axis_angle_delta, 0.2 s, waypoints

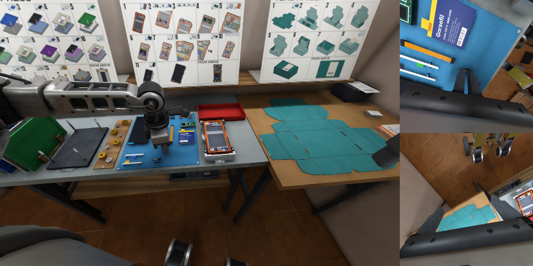R 295 -260 246, 0 0 -100, 0 100 0, 110. L 388 220 16, 0 0 -100, -88 -48 0, 8. Base. Head 15 45. Camera 119 21 408, 68 18 -71, 26 -97 0

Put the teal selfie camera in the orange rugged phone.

right position: 0.0 0.0 0.0
left position: 0.0 0.0 0.0; gripper: 0.8
base: 0.0 0.0 0.0
